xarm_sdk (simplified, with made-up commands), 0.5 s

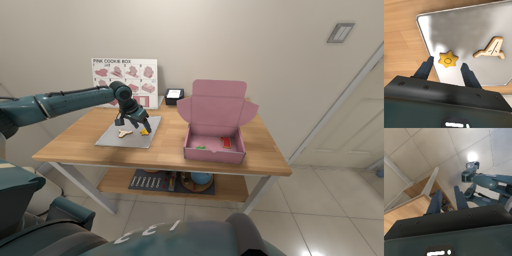R 314 -364 172, 1 9 -100, -100 1 -1, 30. L 488 409 45, 20 -2 -98, 9 100 -1, 66. Base. Head 19 40. Camera 110 27 447, 73 24 -64, 32 -95 0
right.set_servo_cartesian([313.8, -363.7, 171.8, -179.3, 5.2, -90.4])
right.set_gripper_position(233)
left.set_servo_cartesian([487.7, 409.0, 44.7, -179.6, 11.7, 174.8])
left.set_gripper_position(514)
base.move(0.0, 0.0, 0.0)
head.move(18.6, 40.1)

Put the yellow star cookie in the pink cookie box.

right.set_servo_cartesian([314.0, -363.8, 172.2, -179.3, 5.2, -90.4])
left.set_servo_cartesian([493.4, 408.0, 19.2, -179.8, 11.8, 174.8])
base.move(0.0, -0.2, 0.0)
